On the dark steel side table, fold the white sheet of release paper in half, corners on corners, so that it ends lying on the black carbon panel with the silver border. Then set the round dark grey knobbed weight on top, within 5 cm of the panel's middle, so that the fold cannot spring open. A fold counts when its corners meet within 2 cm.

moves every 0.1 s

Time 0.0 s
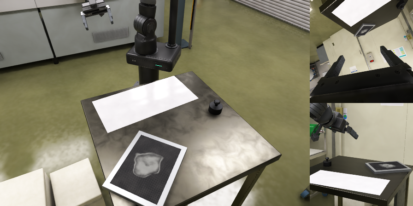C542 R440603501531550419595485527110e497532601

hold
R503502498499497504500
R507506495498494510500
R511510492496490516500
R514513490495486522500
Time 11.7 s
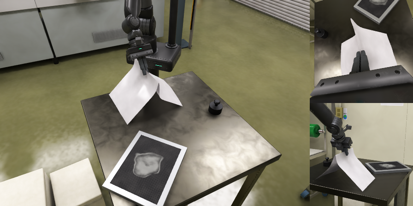C542 R496641459530579446412500452002e485534569

R500446498500499501500
R499450488498497504500
R498456475495495508500
R498467464493493511500
R499478457491491513500
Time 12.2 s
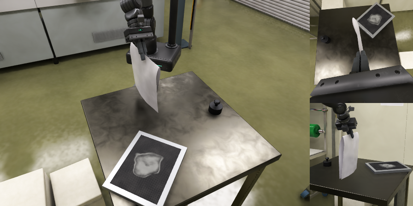C542 R496618447524578443418485445002e487533575

R498487454490491513500
R498492454490491513500
R498495454489491513500
R499497453488491513500
R498498451488491512500
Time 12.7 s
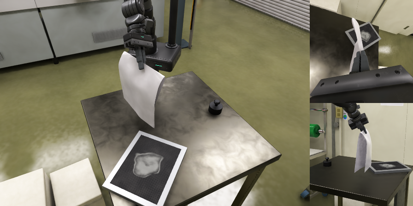C542 R495615421517571432436455438002e485537558

R499498449488490511500
R499498446488490511500
R499499445488491510500
R499500445489492508500
R499500446489492507500
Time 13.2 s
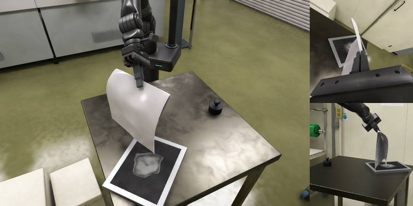C542 R495614392518559421457433440002e479548537

R500500446490492507500
R499501446491493506500
R500502446492494504500
R501503447492494503500
R502506448492493504500
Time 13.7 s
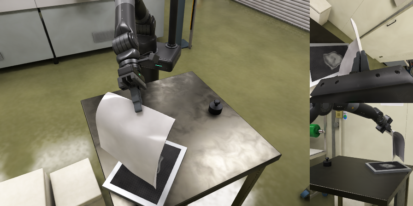C542 R495615365523550416470422446002e474569514

R505511453492493504500
R511522477493495503500
R516530504495497501500
R518531524497498500500
R517532532
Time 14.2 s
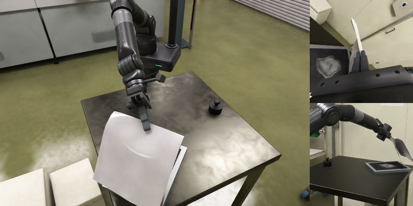C542 R502629360528542413478415452002e469580507

R516530534499499501500
R516532532
R515531531
R514531529499500501500e485500505
R512530527498500501500e484504503
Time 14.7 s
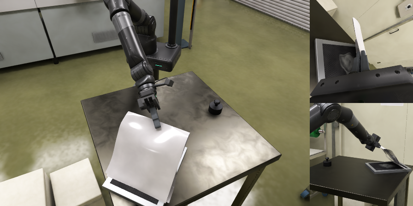C542 R510644376527541413479414454002e461576512

R511530525498500501500e486507500
R511529523497500502500e488509498
R510529519495500502500e490513495
R507529513494500502500e491518492
R503528507494499502500
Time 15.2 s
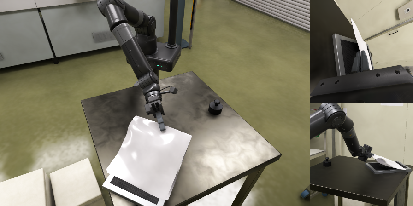C542 R515662387526534410483410461002e454582510

R499523498495499502500
R496517491496500502500
R497509493
hold
R500500500
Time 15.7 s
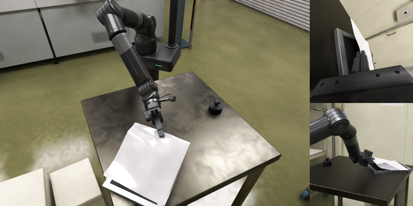C542 R514668385525530408484407465002e452590507

R500500500
hold
hold
hold
hold
